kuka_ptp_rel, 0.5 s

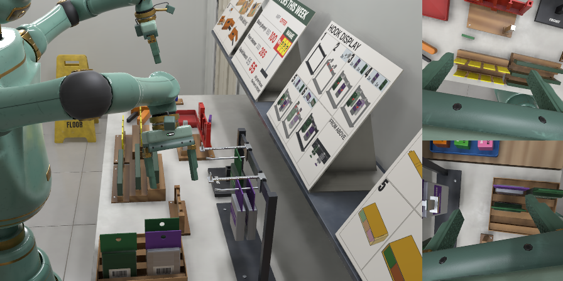R joints 121 35 -118 107 -127 111 -77, 479 -248 252, 13 -41 -90, -95 -31 0, 93. L joints 121 72 -94 104 134 -117 71, 467 402 363, 26 0 -97, 0 -100 0, 110. Torso joints 361. Base. Camera 398 -1288 856, 14 89 -43, 99 -14 4

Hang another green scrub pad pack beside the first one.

R: PTP_REL {A1 -7.67, A2 -0.79, A3 0.29, A4 -0.05, A5 -1.50, A6 1.07, A7 16.52}
L: PTP_REL {A1 0.03, A2 -0.01, A3 0.00, A4 0.05, A5 0.02, A6 -0.02, A7 0.07}
